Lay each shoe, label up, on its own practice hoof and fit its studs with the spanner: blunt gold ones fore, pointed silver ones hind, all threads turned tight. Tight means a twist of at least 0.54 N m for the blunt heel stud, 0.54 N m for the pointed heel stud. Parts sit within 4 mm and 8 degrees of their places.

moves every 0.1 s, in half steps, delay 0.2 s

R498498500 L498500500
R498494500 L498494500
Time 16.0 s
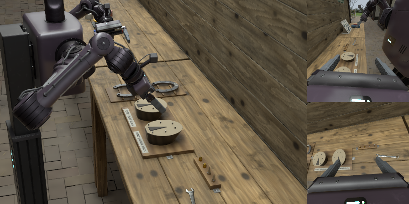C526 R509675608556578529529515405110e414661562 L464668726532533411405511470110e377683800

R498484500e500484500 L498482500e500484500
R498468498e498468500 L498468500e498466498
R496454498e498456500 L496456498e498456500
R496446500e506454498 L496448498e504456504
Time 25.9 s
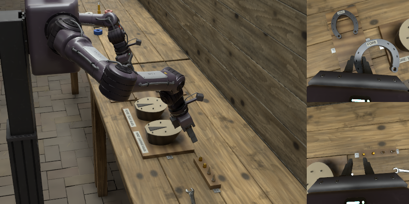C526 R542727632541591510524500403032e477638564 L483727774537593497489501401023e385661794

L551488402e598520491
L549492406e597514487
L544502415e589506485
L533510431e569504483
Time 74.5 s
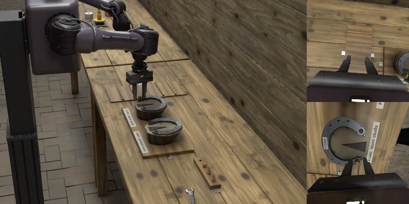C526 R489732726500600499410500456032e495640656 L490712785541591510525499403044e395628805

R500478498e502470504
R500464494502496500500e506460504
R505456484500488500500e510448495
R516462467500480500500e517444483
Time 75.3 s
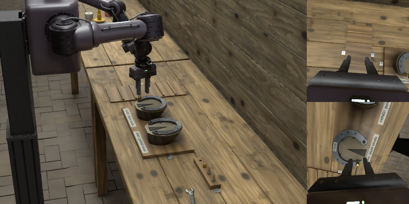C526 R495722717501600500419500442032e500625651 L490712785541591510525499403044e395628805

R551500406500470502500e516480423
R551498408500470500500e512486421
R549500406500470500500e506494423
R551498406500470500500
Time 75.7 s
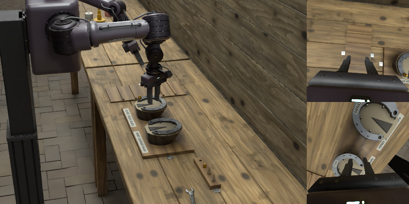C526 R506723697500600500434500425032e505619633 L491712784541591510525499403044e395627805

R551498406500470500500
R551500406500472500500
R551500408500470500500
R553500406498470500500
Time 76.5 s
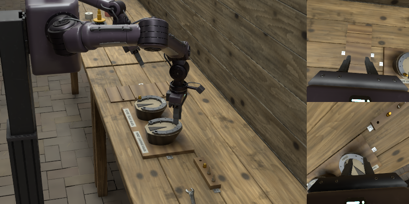C526 R530723656500600500475500403032e502614601 L490713785541591510525499403044e395628805

R551510406500470500500e487518465
R551516406500470500500e488520469
R550522410500470500500e492526478
R544530419500470500500e497530490
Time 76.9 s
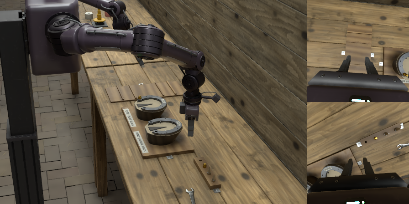C526 R542725636500600500497500400032e498616589 L490712784541591510525499403044e395628805

R539538429500468498500e500534498
R528548448500474498500e506538506
R516556473500484498500
R505556490500490498500
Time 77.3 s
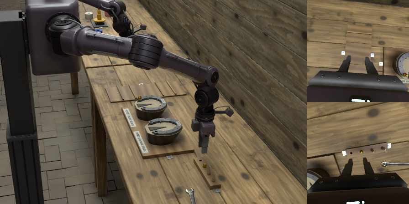C526 R551733618500600500520500402032e496623585 L490713784541591510525499403044e395628805

R500550496
R498534500
R498520500
R498508500
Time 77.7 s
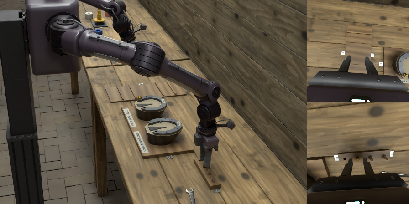C526 R553745616500600500526500403032e498630588 L490712784541591510525499403044e395627805

hold
hold
hold
hold
hold
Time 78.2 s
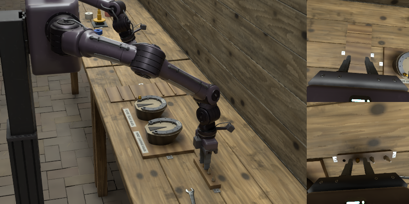C526 R553747616500600500526500403032e498631589 L490712784541591510525499403044e395627805

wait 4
R498500500
hold
hold
R498498500
hold
R498498500500500500468
R498502498
R498506498498500502500
hold
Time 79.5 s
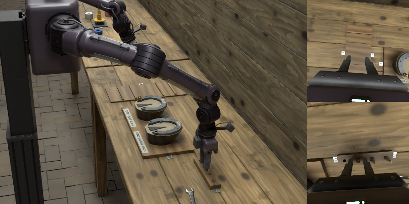C526 R553747617500600500526500403032e498631589 L490712784541591510525499403044e395627805

hold
hold
hold
hold
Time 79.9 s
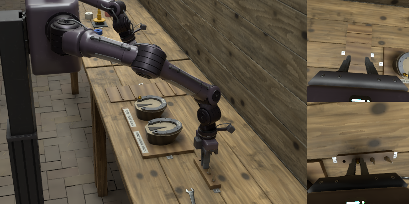C526 R553748617499600499526499403012e499632591 L490712784541591510525499403044e395627805

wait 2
R498496500
R498486500
R496470500500498500500
R489452511502488500500
R480438526502476500500
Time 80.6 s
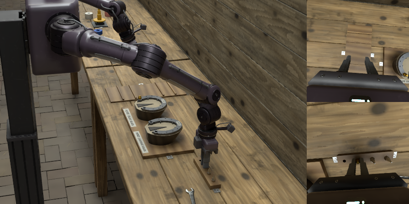C526 R553747617499600499526499403012e499631590 L490712784541591510525499403044e395627805

R469428542500468500500
R458428557500464500500
R451440570500464500500
R447454576500466502500
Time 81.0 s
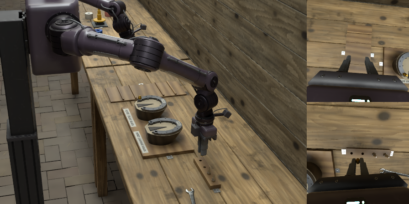C526 R549734622500600500541500409012e497624586 L490712784541591510525499403044e395627805

R444472580500466502500e515478535
R442486584500464500500e517482541
R440494587500464500500
R440496587500466500500
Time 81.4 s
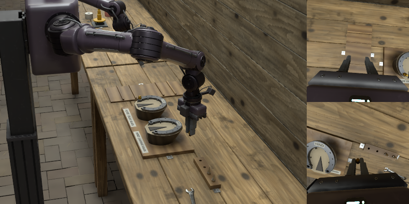C526 R540724637500600500561500421012e498617588 L490712784541591510525499403044e395628805

R440498585500466500500
R440498587500464502500
R440498587500466502500
R440496587502466500500
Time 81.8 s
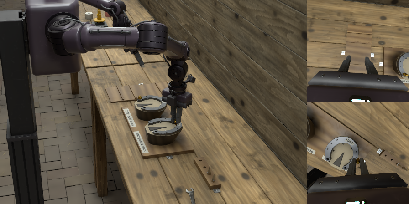C526 R527723656500600499580499440012e502616599 L490712785541591510525499403044e395628805

R442496584502466500500
R442498584500464500500
R440498585500464500500e501496590
R442498582502466500500
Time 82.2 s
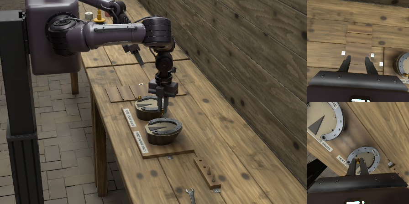C526 R513722679500600500594500467012e505616614 L490713785541591510525499403044e395628805

R447504574502466500500
R455514563500466500500
R469520544500474500500
R480524526502482500500
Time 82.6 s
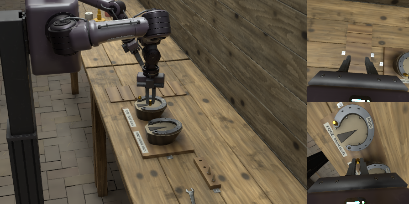C526 R500723697500600499600500494012e504616633 L490713785541591510525499403044e395628805

R489520513502490500500
R494512504500496500500
R498504498500498500500
hold
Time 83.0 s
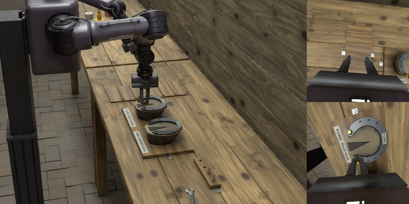C526 R495728705500600499600500509012e503619642 L490713785541591510525499403044e395628805

hold
hold
hold
R498500498
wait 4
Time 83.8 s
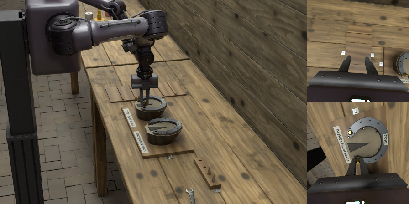C526 R495729705500600499599500510012e502620642 L490713785541591510525499403044e395628805

hold
R500498496
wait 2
R498498496
hold
R498500496
R498506496
R496510496502500500500
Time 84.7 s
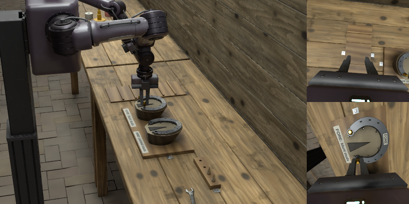C526 R495728705500600499599500510012e503620642 L490713785541591510525499403044e395628805

R496512496
R498512496
R496510496
R496510496
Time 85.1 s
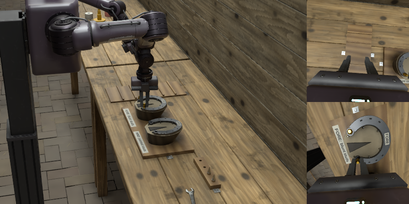C526 R495731704500600500600500510012e503621642 L490712785541591510525499403044e395628805

R496512496
hold
R496510496
R496508496
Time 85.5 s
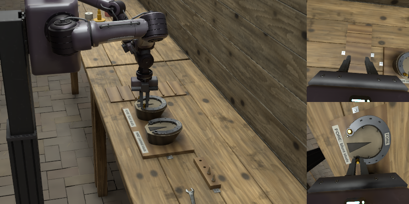C526 R495731704500600500600500510012e503621642 L490712785541590510525499403044e395628805

hold
hold
R496508496500544500500
R496508496500590502500
R496508496500606502500
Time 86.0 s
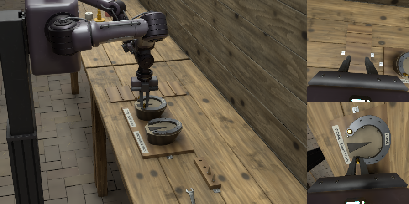C526 R495731704500600500600500510012e503621642 L490713785541591510525499403044e395628805

R496506496500606500500
R496506496500606500500
R496506496500606502500
R496506496500606502500e498532496
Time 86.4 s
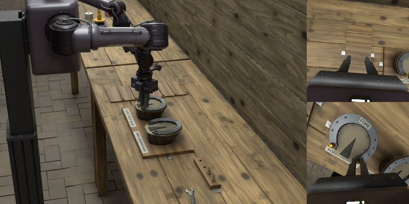C526 R495731705500600500575500433012e504629639 L490713785541591510525499403044e395628805

R496506496500608500500
R496506496500608500500e498514500
R496504496500606502500e498508504
R496504498500606502500e498504506
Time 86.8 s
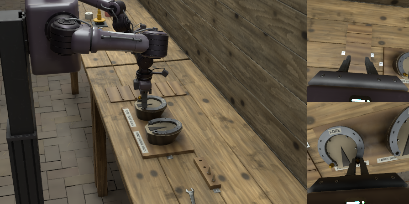C526 R495731705500600500503500400012e503635636 L490712785541591510525499403044e395628805

R496504498500608500500e498508502
R496504498500608500500e498502506
R496504498502606502500e500500500
R496504498502606500500e500498502
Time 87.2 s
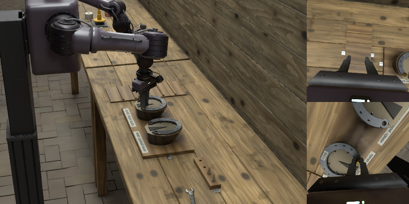C526 R495731705500600500430500428012e503636636 L490712785541591510525499403044e395628805

R496504498500606500500e498506504
R496502496500608502500e498506504
R496502496500608502500e500504498
R496502496500606500500e498502506
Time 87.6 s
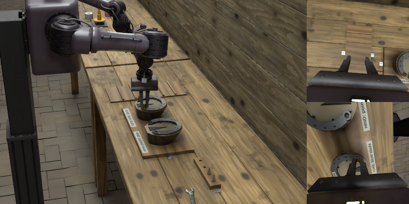C526 R495731705500600500400500500012e503635636 L490712785541591510525499403044e395628805

R496502498500598500500
R496502498502562502500
hold
R496502498500504500500
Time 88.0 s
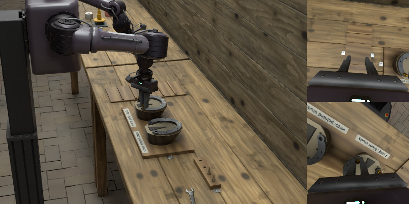C526 R495731705500600500426500567012e503636636 L490712785541591510525499403044e395627805

hold
hold
R496502498500500500514
hold
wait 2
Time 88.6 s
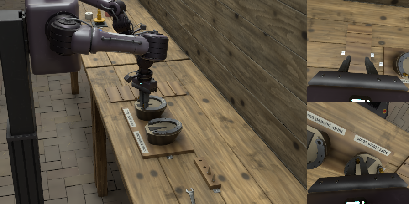C526 R495731705500600500429500571012e503637636 L490712785541591510525499403044e395627805

hold
hold
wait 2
R500498496500492500500
R500498496500454500500e502480504
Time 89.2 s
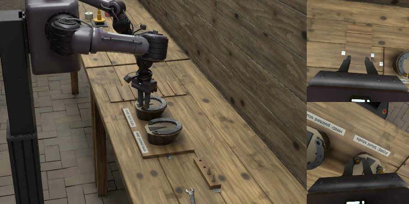C526 R495732705500600500429500571026e503637636 L490713785541591510525499403044e395627805

R498498496500416500500
R498498498500398500500
R498498498500396500500e499466516
R498498498500394500500
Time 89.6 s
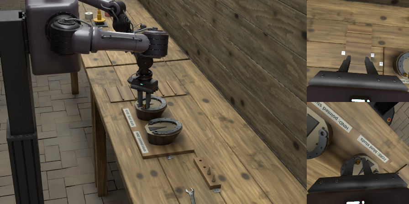C526 R495732704500600500410500543026e503634637 L490713785541591510525499403044e395628805

R500498498500394500500
R500498496500396502500
R498498496500396500500e495464518
R498498498500394500500
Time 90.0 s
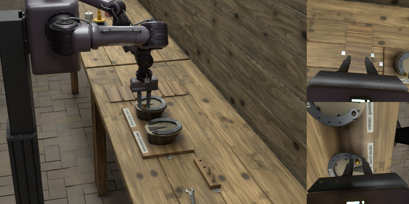C526 R495732705500600500406500465026e503627640 L490712785541591510525499403044e395628805

R498498498500394500500
R498498498500394500500
R500498496500394500500e489464521
R500498496500396500500
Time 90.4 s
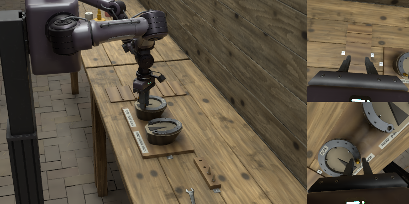C526 R495731705500600500460500408026e502620643 L490713785541591510525499403044e395628805

R498498498502396500500
R498498498502394500500
R500498498500394500500e489482517
R498498498500396500500e496496506
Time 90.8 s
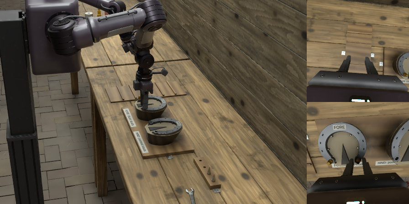C526 R495731705500600500538500408026e500612648 L490712785541591510525499403044e395628805

R498498496500396500500e502504498
R498498496500394500500e500504502
R498498498500394500500e500504502
R500498498500394500500e500504502
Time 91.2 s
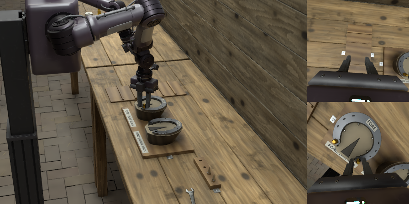C526 R495731705500600500593500464026e499610649 L490712785541591510525499403044e395628805

R498498498500396500500e500504502
R498498498500394500500e500502502
R498498496500394500500e500502502
R500498496500394500500e500506502
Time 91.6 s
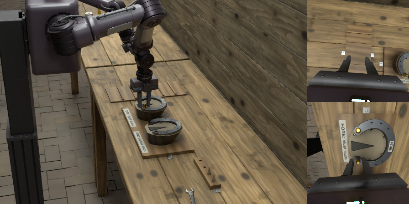C526 R495731705500600500591500542026e499610649 L490713785541591510525499403044e395628805

R500498498500402500500
R500498498500440500500
hold
hold
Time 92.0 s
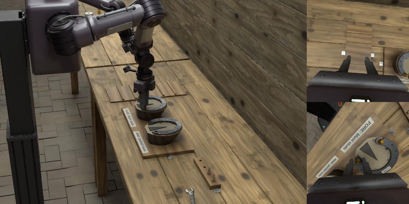C526 R495731704500600500534500594026e498609650 L490713785541591510525499403044e395628805

R498500498500500500500
hold
R498498498502500500474
hold
R498498496500500500500
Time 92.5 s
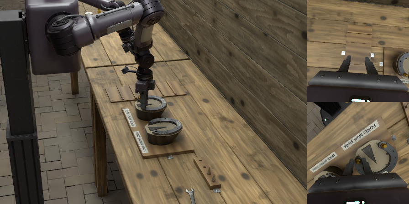C526 R495731705500600500525500597026e498608650 L490712785541591510525499403044e395628805

hold
hold
hold
R498500496500508500500
R498500496500546500500
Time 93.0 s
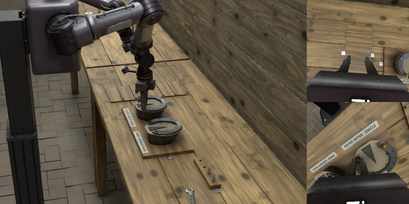C526 R495731705500600500525500597012e498608650 L490713785541591510525499403044e395628805

R498500496500584500500
R498500496500602500500
R498500496500604500500
R498500496500606500500
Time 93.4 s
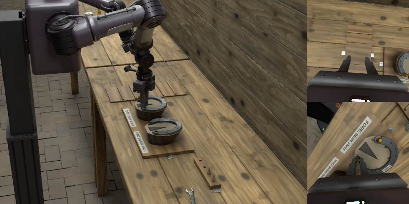C526 R495731705500600500556500583012e500611648 L490713785541591510525499403044e395628805

R498500496500606500500
R498500496500606500500
R498500496500606500500
R496500496500606500500
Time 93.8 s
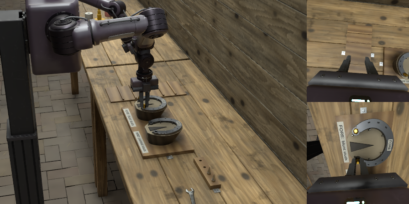C526 R495731705500600500598500518012e502619643 L490713785541591510525499403044e395628805

R496500496500606500500
R496500496500606500500
R496500496500606500500
R496500496502606502500
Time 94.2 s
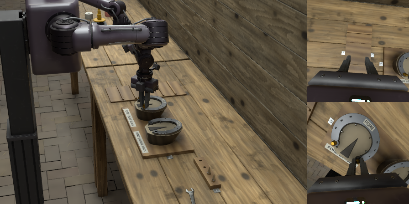C526 R495731705500600500581500441012e503627639 L490713785541591510525499403044e395628805

R494500496502604500500e499526490
R494500496500604500500e498512502
R494500496500606502500e498508504
R494500498500606502500e498504504
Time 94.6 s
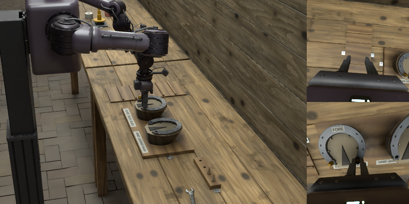C526 R495731705501600500514500401012e504634636 L490713785541591510525499403044e395628805

R494500498500606502500e498506504
R494500498500604502500e498504506
R494500498502606502500e500502500
R496500500502606500500e500498500
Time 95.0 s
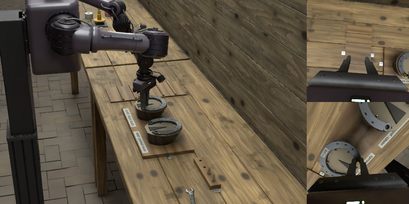C526 R495731704500600500438500422012e503635636 L490712785541591510525499403044e395627805

R496500500500606500500e498504504
R496500500500606500500e499498508
R496500500502604500500e500500500
R496500500502604500500e500496502
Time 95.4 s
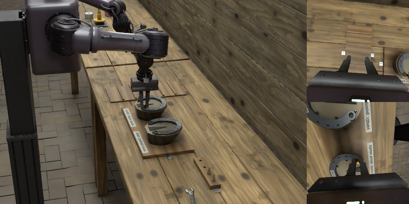C526 R495731704500600500400500491012e503635636 L490712785541591510525499403044e395628805

R498500500502598500500
R498500500500562500500
hold
hold
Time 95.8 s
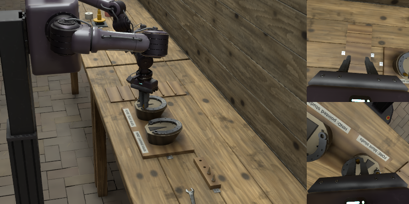C526 R495731704500600500423500564012e503635636 L490713785541591510525499403044e395628805

R498500498502500500500
hold
hold
R498500498500500500514
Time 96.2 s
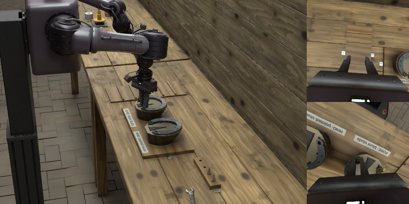C526 R495731704500600500429500571012e503636636 L490712785541591510525499403044e395628805

hold
hold
hold
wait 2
R500498498500492500500
